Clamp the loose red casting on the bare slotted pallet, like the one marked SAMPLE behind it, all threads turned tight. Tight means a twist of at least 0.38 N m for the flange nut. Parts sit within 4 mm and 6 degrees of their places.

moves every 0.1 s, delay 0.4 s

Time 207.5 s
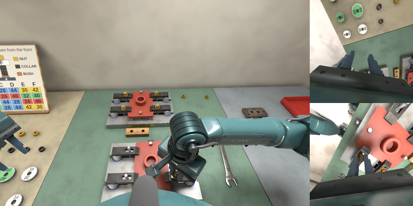C544 R515616295499600500429500571016e589573300 L407596297501600500546500589041e365540234

R500500500499499499510
R500500500499495500509
R500500500500476500500
R500500500500457500500
R500500500500447500500
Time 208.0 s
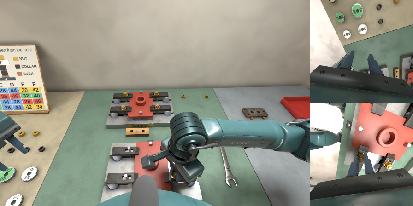C544 R515616295499600500445500583016e589576299 L407596297501600500546500589041e365540233

R500500500500446500500e502483507
R500500500500445500500
R500500500499445500500
R500500500499445500500
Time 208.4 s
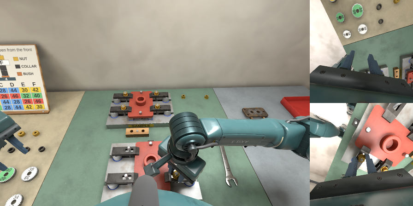C544 R515616294500600499421500561025e589573300 L407596297501600500546500589041e365540234

R500500501500445500500
R500500500500445500500
R500500500500446500500
R500500500499445500500
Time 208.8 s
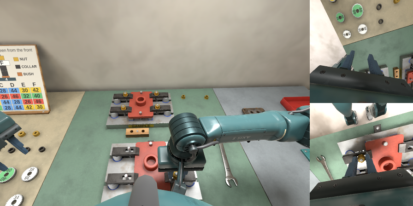C544 R515617294500600499401500486025e589567303 L407597297501600500546500589041e365540234

R500499500499445500500
R500500500500445500500
R500500500500445501500
R500500500500445500500
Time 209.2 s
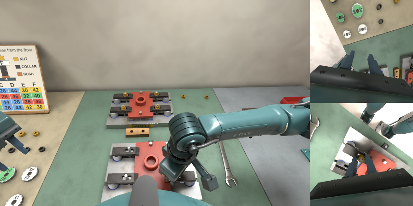C544 R515617294500600499441500419025e589562305 L407597297501600500546500589041e365540234

R500500500500446500500
R499500500499445500500
R500500500499445500500e498486504
R500500500500445500500
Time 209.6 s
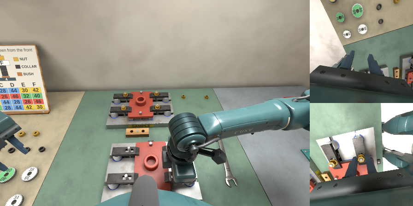C544 R515617294500600499518499402025e589558306 L407597297501600500546500589041e365540234

R500499500500445500500
R500499500500445500500
R500500500500445500500
R500500500500445500500
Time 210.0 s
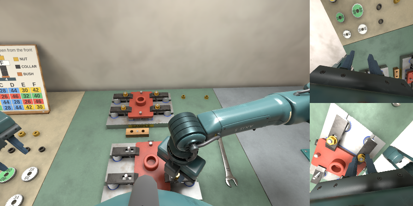C544 R515617294500600499583500444025e588553308 L407597297501600500546500589041e365540234

R500500500499445500500
R500500501500445500500
R500500500500449500500
R500500500500468500500
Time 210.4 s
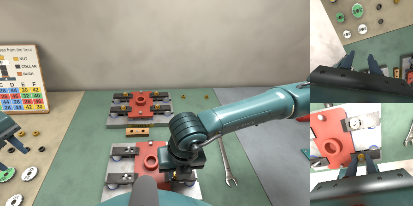C544 R515617294500600500598500521025e588549309 L407596297501600500546500589041e365540234

R500500500500488500500
R500500500
hold
R500500500500502500482
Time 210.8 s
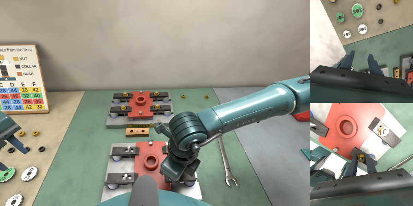C544 R515617295499600499554501584025e587545310 L407596297501600500546500589041e365540234

R500500500500513500500
R500500500500528500500
R500500500500542500500e500505499
R500500500500552500500
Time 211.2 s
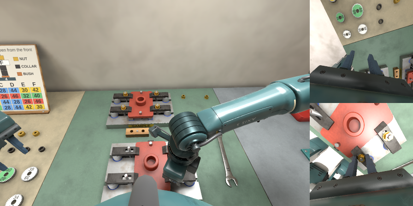C544 R515617295499600499545501589025e587545310 L407596297501600500546500589041e365540234

R500500500500556500500
R500500500500557500500
R500500499500557500500
R500500499500557500500e502509498
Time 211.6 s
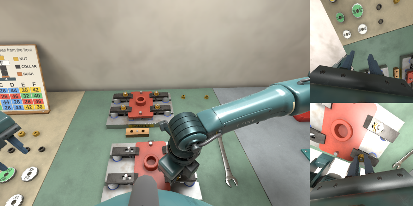C544 R515617295500600500580501560016e587546309 L407597297501600500546500589041e365540233

R500500499500557501500
R500500500500557501500
R500500500499557500500
R500501500499557500500e501510497
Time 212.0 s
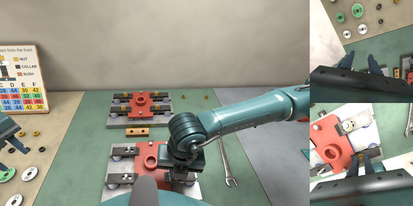C544 R515617295500600500598500481016e588551309 L407597297501600500546500589041e365540233

R500501499500557500500
R500500499500557500500
R500500499500557500500
R500501500500556500500e501509497
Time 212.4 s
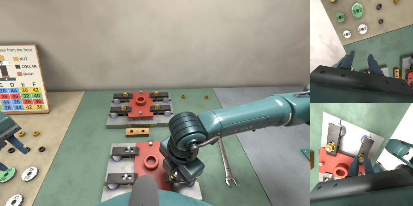C544 R515617295500600499561500421016e589555307 L407597297501600500546500589041e365540234

R500501500500557500500
R500500500500557500500
R500501500500557500500
R500501500500557500500
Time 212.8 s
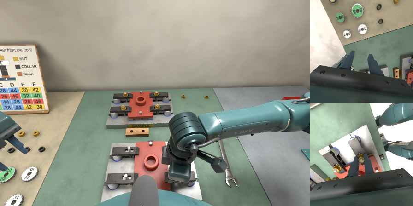C544 R515617294500600499472499404016e589560306 L407597297501600500546500589041e365540233

R500501500500557500500
R500501500500556499500
R500501500500557499500e498511496
R500501500500557500500
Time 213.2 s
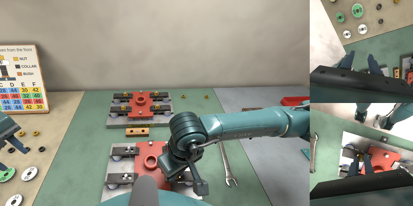C544 R515617295499600499410499456016e590565304 L407597297501600500546500589041e365540234

R501501500500557500500
R501501500500553499500
R500501500500533499500
R500501500500513500500
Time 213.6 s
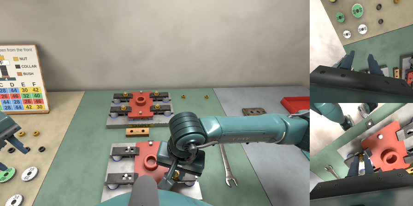C544 R515617295500600499407500536016e589570302 L407597297501600500546500589041e365540234

hold
hold
R500501500500491500500
R500501500500483500510
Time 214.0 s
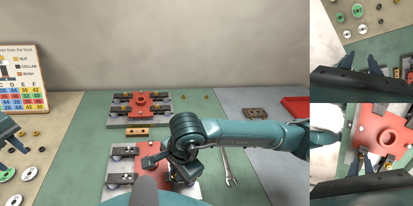C544 R515617295500600499444500583016e589575299 L407597297501600500546500589041e365540234

R500501499500487500509
R500501500500495500500
hold
R500499500500496500500
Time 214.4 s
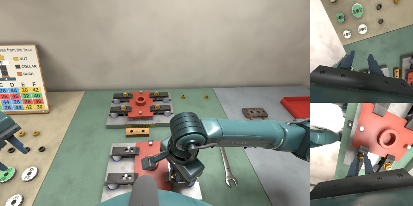C544 R515617295499600499439500579016e589575299 L407597297501600500546500589041e365540234

R500499500500477500500
R500500500500457500500
R500500500500448500500
R500500500500446500500
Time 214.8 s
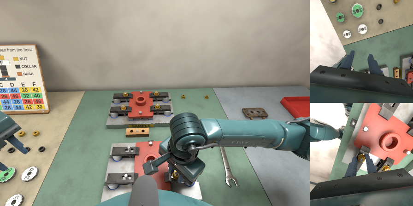C544 R515617295499600499432500574025e589574300 L407597297501600500546500589041e365540234

R500500500500445500500e500484507
R500500500500444500500
R500500501500445500500
R500500500499445500500
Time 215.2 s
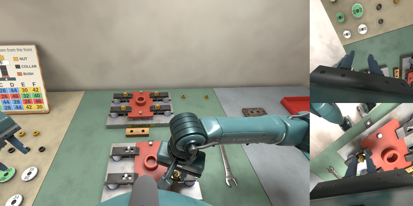C544 R515617294500600499402500522025e589571301 L407597297501600500546500589041e365540234

R500500500499445500500
R500500500500445500500
R500499500500445500500
R500499500500445500500
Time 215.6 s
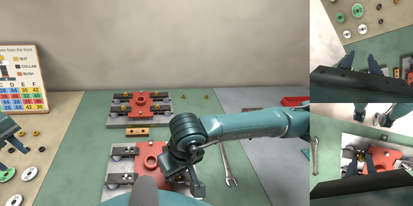C544 R515617295500600499417499444025e590565304 L407597297501600500546500589041e365540234

R499500500500445500500
R500500500500445500500
R500500500499445500500e499486504
R500500500499445500500
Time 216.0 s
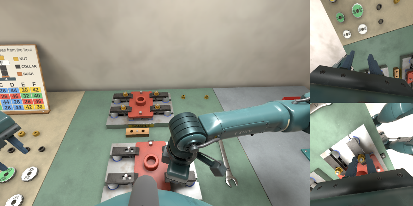C544 R515617295500600499483499402025e589560306 L407597297501600500546500589041e365540234

R500500500500445500500
R500500500500445500500
R500500500500445500500
R500500500499445500500
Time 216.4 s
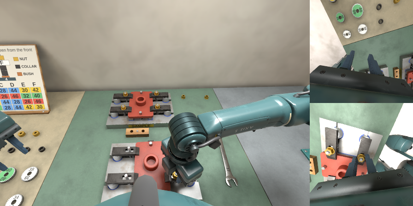C544 R515617294500600499551500414025e589555307 L407597297501600500546500589041e365540234

R500500500499445500500
R500500500500445500500
R500500500500445500500
R500500500500445500500
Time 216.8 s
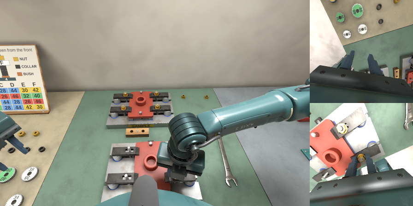C544 R515617294500600500597500477025e588551309 L407597297501600500546500589041e365540234

R500500501500445500500
R500500500500449500500
R500500500500467500500e497490502
hold
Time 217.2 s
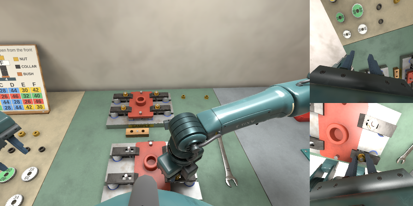C544 R515617294500600499578501562025e587547309 L407597297501600500546500589041e365540234

R500499500500498500500
hold
hold
R500500500500500500482
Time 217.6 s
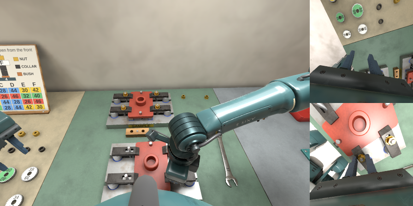C544 R515617295500600499530501595025e586543310 L407597297501600500546500589041e365540234

hold
hold
hold
hold
R500497500500501500500
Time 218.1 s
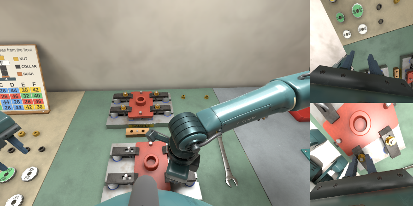C544 R515617294500600499530501595022e586543310 L407597297501600500546500589041e365540234

R500494500500506500500
R500495500500525500500
R500494500500544500500
R499495500500554500500
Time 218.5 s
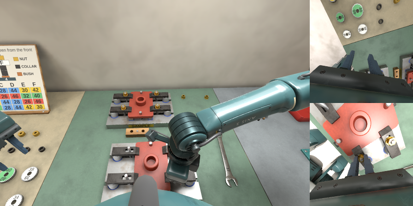C544 R515617294500600499530501595016e586543310 L407597297501600500546500589041e365540234

R499495500500556500500
R499495500500557500500
R499495500500557500500
R499495500501557500500e502504499
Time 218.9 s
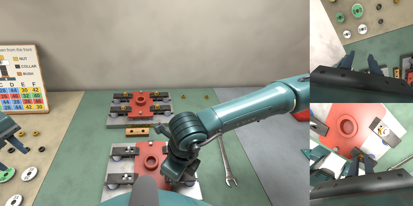C544 R515617294500600499568501574016e587544310 L407596297501600500546500589041e365540233

R499495500501556500500
R499495500501556500500
R499495500500557501500
R499495500501557501500
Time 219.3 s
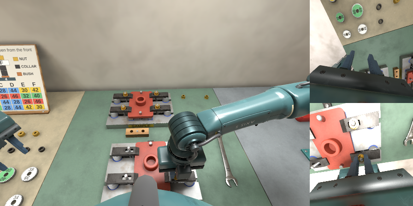C544 R515617294500600499600500500016e587549309 L407596297501600500546500589041e365540233

R499495500501556500500e501507498
R498495500501556500500e501506499
R498495500501557501500e501506498
R498495500501557501500
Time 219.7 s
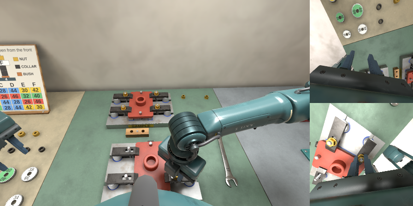C544 R515617294500600499568499426016e588553308 L407597297501600500546500589041e365540233

R498495500501555501500
R500500500500486500500
hold
hold
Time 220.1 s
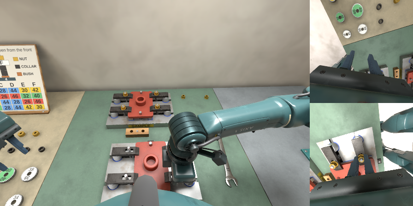C544 R515617294500600499492499400016e589557307 L407597297501600500546500589041e365540233

hold
hold
R501502499500506499500
R501502500500510499500
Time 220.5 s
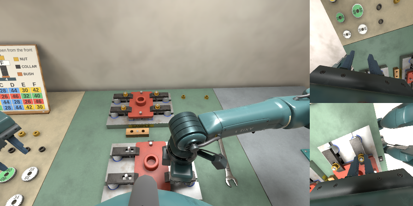C544 R515617295500600499494499400016e589557307 L408597297501600500546500589041e365540234

R501503500500509500500
hold
hold
R500500500500500500500
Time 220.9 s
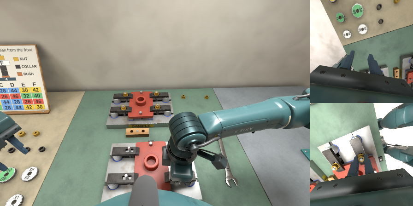C544 R515617294500600499490499400016e589557307 L407597297501600500546500589041e365540234

hold
hold
hold
R500500500500500500514
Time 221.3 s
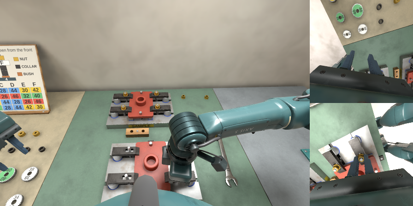C544 R515617295500600499486499401016e589558307 L407597297501600500546500589041e365540234

hold
hold
hold
R500499500500501500503
R502490500
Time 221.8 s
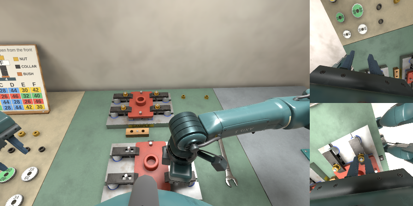C544 R515617294500600499487499401022e589558306 L407597297501600500546500589041e365540234

R505477500500500499500
R518471502500497500500
R534471505500495500500
R547479507500494500500
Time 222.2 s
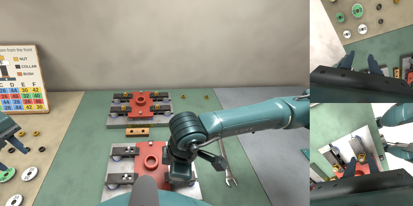C544 R515616294500600499486499401033e589558306 L407597297501600500546500589041e365540234

R552490508500494500500
R548497507500494500500
R538498505499495500500
R523499503
